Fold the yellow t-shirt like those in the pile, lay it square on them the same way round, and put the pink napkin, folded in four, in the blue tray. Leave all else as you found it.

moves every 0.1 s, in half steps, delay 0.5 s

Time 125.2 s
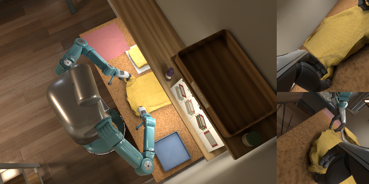C573 R507920339500600501469499595024t516529624i521566625m504569625e509857247 L474920408501600500401501486015t515466623i521436625m504435625e395872455

Rt500503499i500497499m500499500 Lt500497499i500504499m500501500
Rt501509497i500493498m500497499 Lt500500501i500503500m500500501
Rt502517494i500488496m500495498 Lt500495499i500506499m500501501
Rt503523491i499485495m500492498 Lt501494498i500506498m500502500
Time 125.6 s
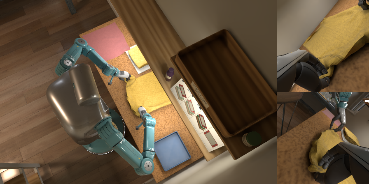C573 R506920339500600501469499595020t516530624i521564625m504566625e509857247 L474920408500600500401501486003t516458621i521442623m504438624e395872455

Rm500493498 Lt501487495i499510496m500505498
Rt502516493i499488495m500495498 Lt501485494i499512495m500505498
Rt502516493i499487495m500495499 Lt502482492i499515494m500506498
Rt502517493i500486495 Lt502481491
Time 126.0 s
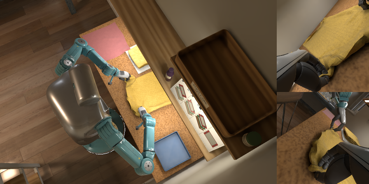C573 R506920339500600501469499595014t515534623i521561624m504565624e509857247 L474920408500600500401500486001t516458621i521442624m504440623e395872455

Lt502481491i499516494m500505498
Rt502518492i500485494m501495498 Li499517493
Ri498484494m501494498 Lt502480490
Rt502518492 Lm501505498
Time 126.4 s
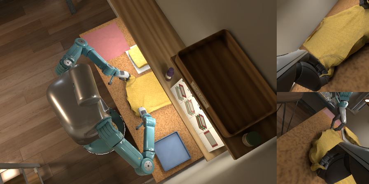C573 R506920338500600500469500595001t516543621i521557624m504559623e509857247 L474920408500600500401500486000t516457622i521443624m504443623e395872455

hold
Rt503519491i499483493m500494498 Li500518493
Rt503520491i500483493
hold
Lt502479490
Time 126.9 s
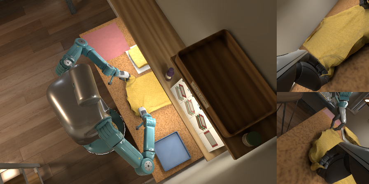C573 R507920338500600500469500595000t516543621i521557624m505558623e509857247 L474920408500600500401500486000t516457622i520442625m504445623e395872455

Ri499483493
Rt503521491m500494498
R500498500 L500500498m500505498
R502492502498500500500t503521490i499482492 L500494498
R503482507496500499500t503522490i499481492m500493497 L500486500
R502472511494500499500 L502480502t502478490i498518492
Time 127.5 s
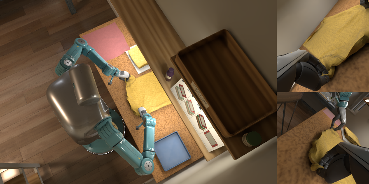C573 R507920339500600500469500595000t516543622i521556625m504556624e509857247 L474920408500600500401501486000t517457622i522443625m504446623e395872455

R503466513495500497500 L503474505
R503460515495500497500i502480492 L503470505
R503458513492500498500 L503468503
R503456515492500498500m501493497 L502468502i498519492
R503454515492500498500t505523489 L502466502
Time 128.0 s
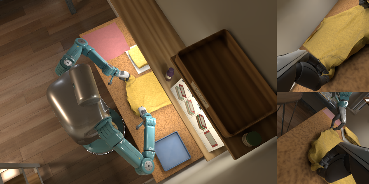C573 R507918339500600499469501595000t515543622i519557625m504556624e509857247 L474919408500600500401500486000t517457622i522443625m504447623e396872455

R503454515492500498500 L501466504
R503456515492500498500 L503466505m500505498
R503458515492500498500 L503468505
R503462515494500499500 L502472502e508482508
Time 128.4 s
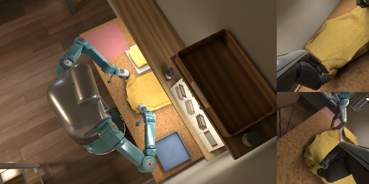C573 R508910342502600494469506595000t513543622i517557625m503555624e512858251 L475913409500600500401500486000t517456622i522443625m504447623e397870456

R503466513494500499500 L502474502t502478489e508482508
R502470511 L502478502m501505498
R502476509497500497500 L502482502
R501486504 L500490500
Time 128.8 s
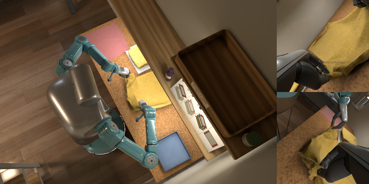C573 R508900344503599489470512595000t513543623i517556625m504555624e516859257 L475906410500600500401500486000t517456622i524444625m504447623e399867458

R500496502498500500500 L500496500
hold
R500500500
hold
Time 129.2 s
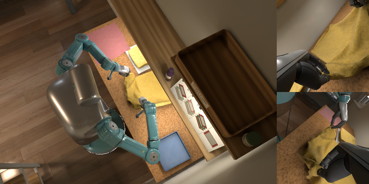C573 R509893347504599485470516594000t513543623i517556625m504555624e520859264 L475900410500600500401500486000t517456622i524444625m504447623e400864459

hold
hold
hold
R502506502 L500504500
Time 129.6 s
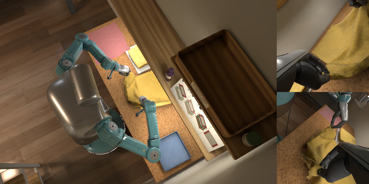C573 R509891348505598483470517594000t513543623i517556625m504555624e521859266 L476899410500600500401500486000t517456622i524444625m504447624e401863459

R501514504498500500500 L502508500
R500522508 L504514501
R500526510496500499500 L504516501
R499532512 L503518503
R501534513497500497500 L505520503
R501538513497500497500 L507522504
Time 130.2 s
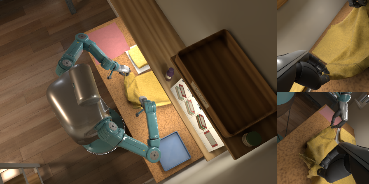C573 R509892348505598483470518594000t513543623i517556625m504555624e520859266 L476899410500600500401500486000t517456622i524444625m504447624e401863459

R499538514496500499500 L505522503
R499538514496500499500 L505522503
R501536513497500497500 L505522503
R501532513497500497500 L506520501
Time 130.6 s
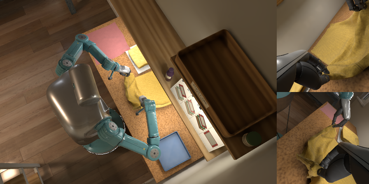C573 R509898350506598481470520593000t513543623i517556625m504555624e520862268 L476903411500600500401500486000t517456622i524444625m504447624e400865459

R500528510496500499500 L506518501
R500524508 L504514501
R501518506 L502510502
R499510504t504516493i503484494m501495498
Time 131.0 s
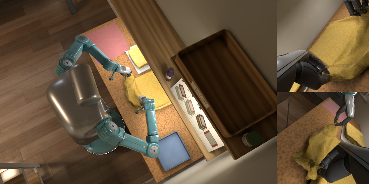C573 R509906353507597478470523593000t513543623i517556625m504555624e519866272 L478907411500600500401500486000t517456622i524444625m504447624e399867458

Rt503503499i504493498m501500500
Rt502494502i503501500m500503501 L500500500
Rt500493502i502502500
Rt500493502i501503500m499503501
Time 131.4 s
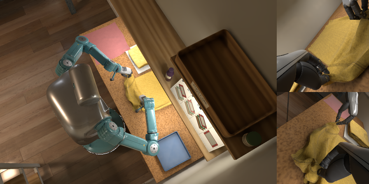C573 R509912355508597476470525592000t513543623i517556625m504555624e519869274 L479911412500600500401500486000t517456622i524444625m504447624e399868457

Rt500495501i501503500
Rt500495500i500505500m500504500
hold
hold
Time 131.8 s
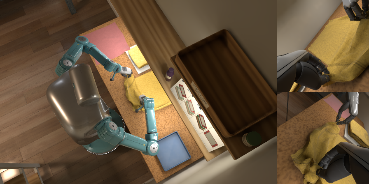C573 R509912355508597476470525592002t515540624i521556626m504557625e518870275 L479911412500600500401500486000t517456622i524444625m504447624e399868457

Ri500501500
hold
Rt500498500i500502500m500502500
Rt500496500i500504500m500504500
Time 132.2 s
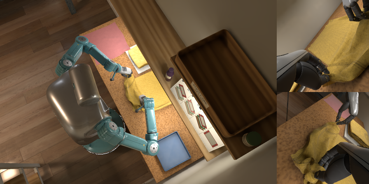C573 R509912355508597476470525592013t515533625i521561625m504560625e518870275 L479911412500600500401500486000t517456622i524444625m504447624e399868457

hold
Ri500502500
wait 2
Rt500498500i500502500m500502500
Rt500496500i500504500m500504500
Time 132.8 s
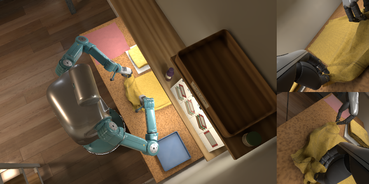C573 R509912355508597476470525592021t515529625i521565625m504564625e518870275 L479911412500600500401500486000t517456622i524444625m504447624e399868457

hold
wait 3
R500500498t501499500i500501500m500501500
R504494493500504500500
R507488487504510499500t500498500i500501500m500502500 L500502500
